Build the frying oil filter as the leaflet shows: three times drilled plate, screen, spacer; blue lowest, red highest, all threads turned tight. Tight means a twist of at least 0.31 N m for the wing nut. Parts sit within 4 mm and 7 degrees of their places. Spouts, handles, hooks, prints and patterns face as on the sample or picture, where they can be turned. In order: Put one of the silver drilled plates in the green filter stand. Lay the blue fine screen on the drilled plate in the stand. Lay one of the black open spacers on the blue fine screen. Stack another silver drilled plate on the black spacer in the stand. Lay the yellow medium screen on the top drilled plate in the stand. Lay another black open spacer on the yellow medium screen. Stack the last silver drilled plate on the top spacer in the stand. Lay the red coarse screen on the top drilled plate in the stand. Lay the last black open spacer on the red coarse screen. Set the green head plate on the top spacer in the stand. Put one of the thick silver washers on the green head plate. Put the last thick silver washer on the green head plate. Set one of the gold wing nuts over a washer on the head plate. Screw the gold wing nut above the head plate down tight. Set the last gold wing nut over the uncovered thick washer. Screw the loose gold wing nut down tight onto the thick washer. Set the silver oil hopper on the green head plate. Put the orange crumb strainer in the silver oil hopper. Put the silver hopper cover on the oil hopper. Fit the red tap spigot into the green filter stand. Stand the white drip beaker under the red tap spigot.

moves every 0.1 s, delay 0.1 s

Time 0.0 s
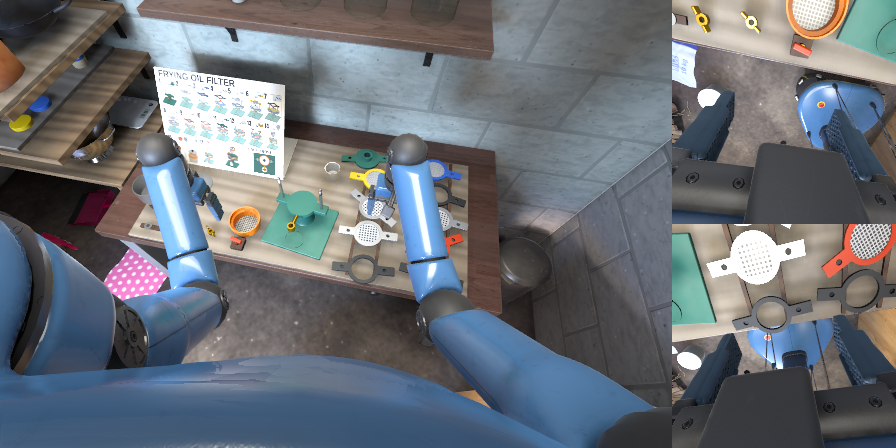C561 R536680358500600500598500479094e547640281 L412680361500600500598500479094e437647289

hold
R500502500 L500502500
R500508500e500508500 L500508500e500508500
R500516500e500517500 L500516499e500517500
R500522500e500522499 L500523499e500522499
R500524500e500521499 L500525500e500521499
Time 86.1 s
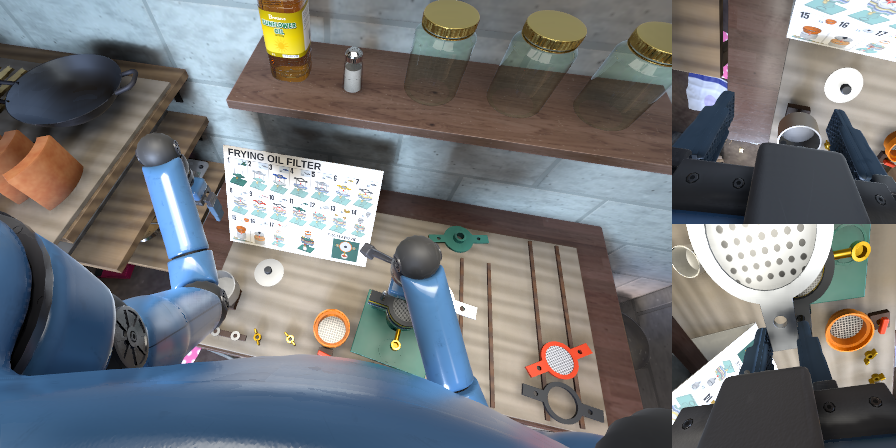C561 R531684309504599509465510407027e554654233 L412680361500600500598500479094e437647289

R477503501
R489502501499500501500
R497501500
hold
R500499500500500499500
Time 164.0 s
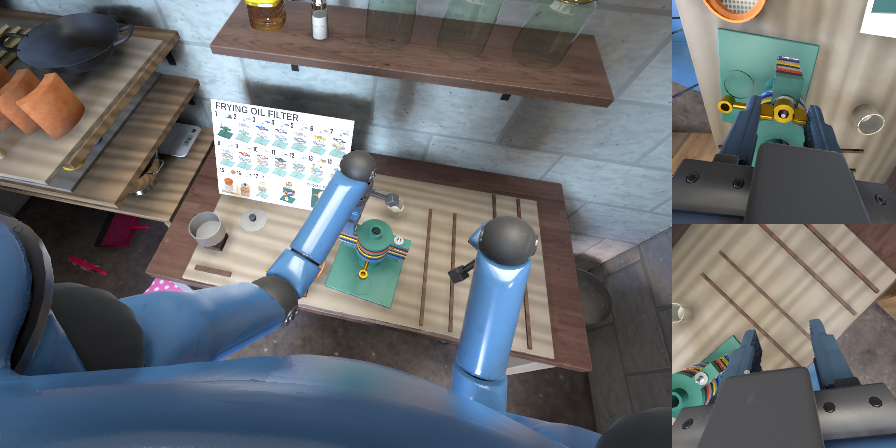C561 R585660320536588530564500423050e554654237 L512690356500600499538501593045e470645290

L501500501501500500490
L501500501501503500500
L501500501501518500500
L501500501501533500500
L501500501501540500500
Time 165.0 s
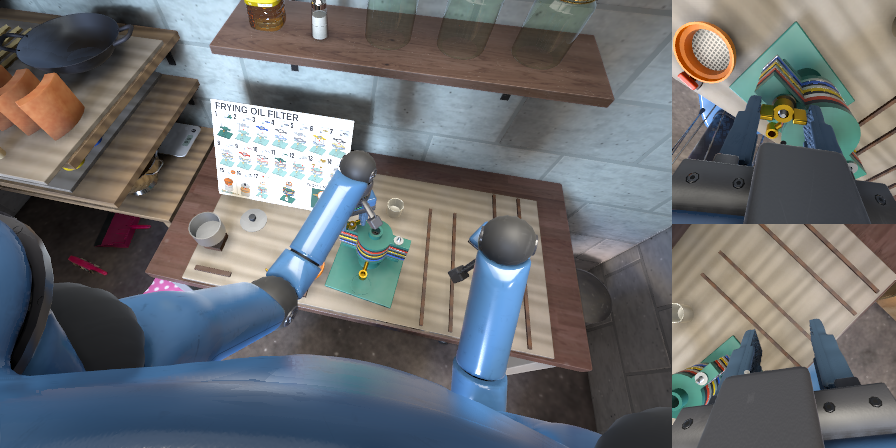C561 R585660320536588530564500423050e554654237 L512690356499600500599501514045e470645290

L501500501500524499500
L501500501500509499500
hold
hold
L500500501500522499500
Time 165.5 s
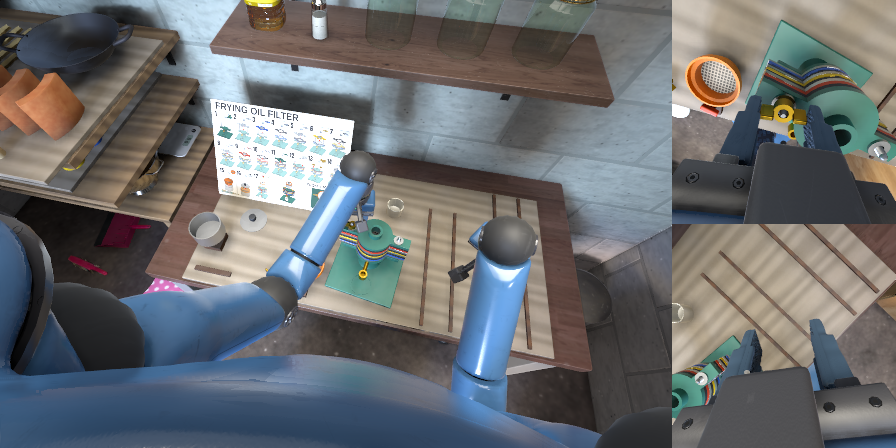C561 R585660320536588530564500423050e554654237 L512690356499600500600501492045e470645290

L500500501500541499500
L500500501500530500500
hold
hold
L500500501500501500500
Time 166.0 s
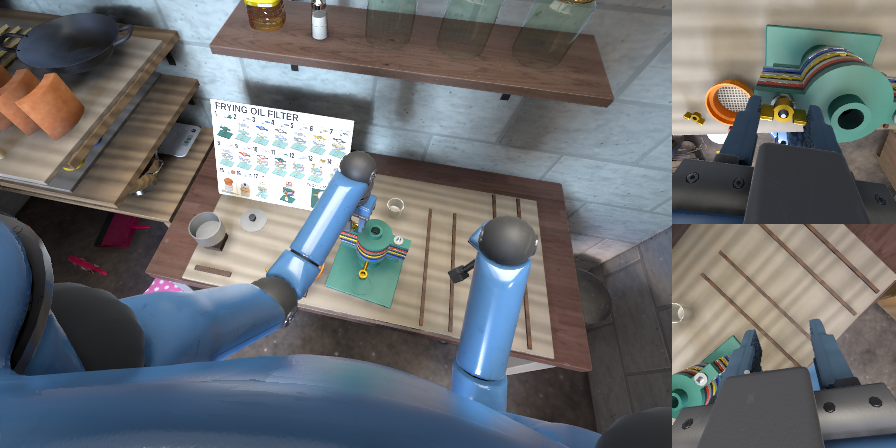C561 R585660320536588530564500423050e554654237 L512690356499600500589501455045e469645290

hold
L500500501500504499500
L500500501500523500500
L500500501500539500500
L500500501499529500500
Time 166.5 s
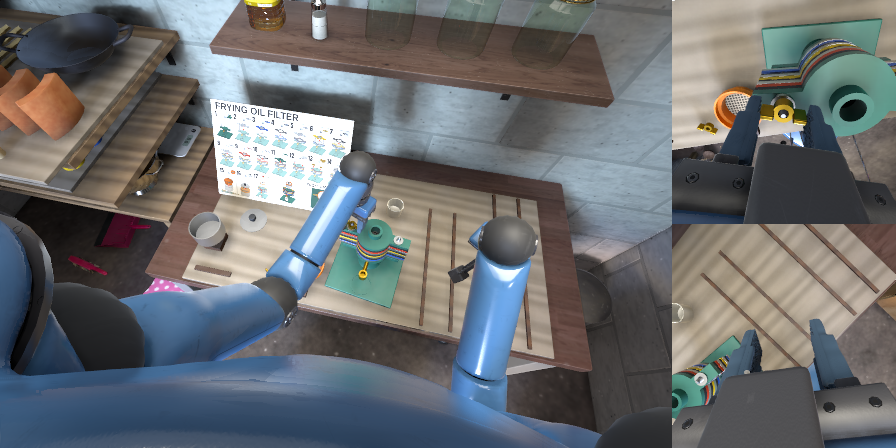C561 R585660320536588530564500423050e554654237 L512690356500600500571501429045e469645290

hold
hold
hold
L500500501500523500500
L500500501500542500500
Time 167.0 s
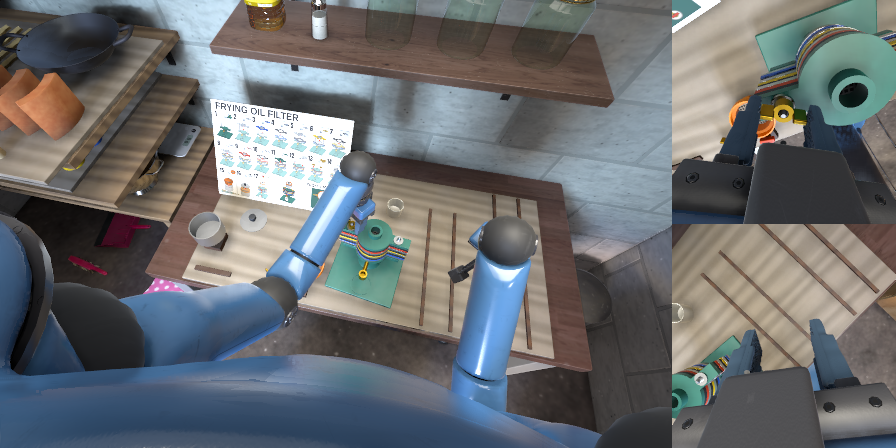C561 R585660320536588530564500423050e554654237 L512690356499600500553501415045e469645290

L500500501499530500500
L500500501499511500500
hold
hold
L500500501499523500500
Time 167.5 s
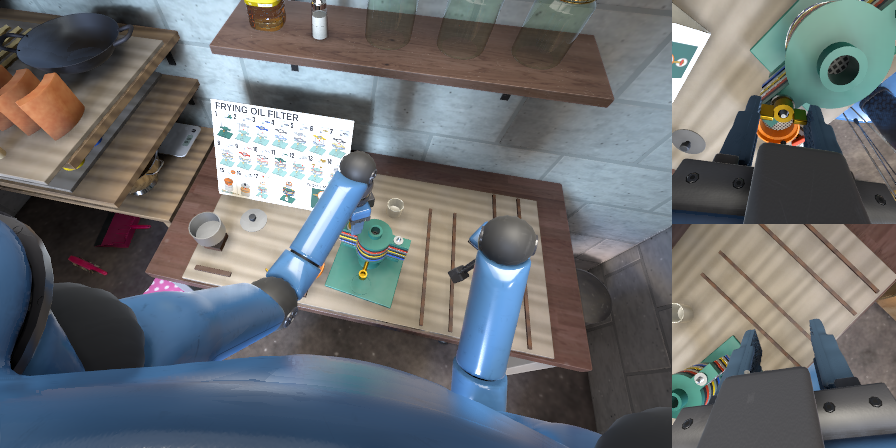C561 R585660320536588530564500423050e554654237 L512690356500600500529501404045e469645290

L500500501499542500500
L500500501499530500500
L500500501499511500500
hold
hold
L500500501500511500500
